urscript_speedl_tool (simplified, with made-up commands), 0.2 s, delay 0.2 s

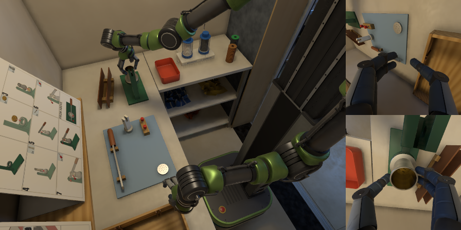R -270 811 955, -2 100 -2, -82 -2 -57, 50, tips 0 -34 146, 12 33 147, -12 33 147. L -29 795 248, -37 80 46, 22 56 -80, 28, tips 0 23 145, 12 -22 147, -12 -22 147. Base. Camera 993, -2 80 60, 100 2 0

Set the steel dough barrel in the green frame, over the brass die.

right: speedl(in_tool([-0.001, 0.000, 0.014, -0.62, 0.22, -1.52]), a=5)
right: rq_move(131)
right: set_thumb([0.000, -0.023, 0.000])
right: set_index([0.000, 0.021, 0.000])
right: set_middle([0.000, 0.021, 0.000])
left: speedl(in_tool([0.000, 0.000, 0.000, 0.00, 0.00, 0.00]), a=5)
left: rq_move(197)
left: set_thumb([0.000, 0.000, 0.000])
left: set_index([0.000, 0.000, 0.000])
left: set_middle([0.000, 0.000, 0.000])
set_base([0.000, 0.000, 0.00])
